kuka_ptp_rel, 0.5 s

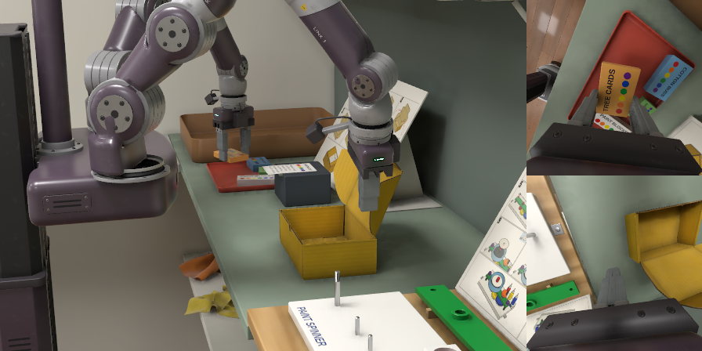R joints 24 38 -10 114 23 42 -40, 441 -290 168, 7 26 -96, 3 96 26, 0. L joints 49 39 28 75 -1 37 -118, 360 537 65, -1 2 -100, 94 34 0, 54. Torso joints 786. Base. Camera -5 -1613 584, 19 95 -26, 98 -21 -2

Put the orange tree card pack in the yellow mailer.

R: PTP_REL {A1 -0.11, A2 0.01, A3 -0.01, A4 -0.03, A5 -0.05, A6 0.00, A7 0.16}
R: GRIP(4.6)
L: PTP_REL {A1 -16.13, A2 -17.78, A3 5.03, A4 17.17, A5 0.13, A6 -4.27, A7 34.82}
L: GRIP(44.1)
